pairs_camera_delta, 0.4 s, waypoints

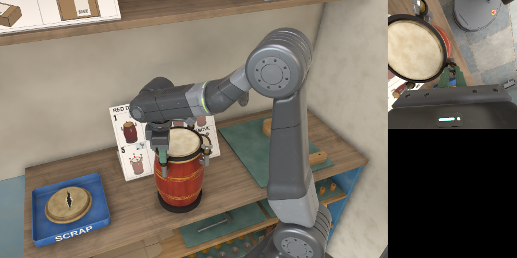R -94 84 986, 0 78 62, 1 62 -78, 14. Base. Camera 967, 0 -79 -62

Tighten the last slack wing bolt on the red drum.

position x=+0 y=+0 z=+1 rotation rx=-0.3 ry=+3.0 rz=+2.2 grip=-6
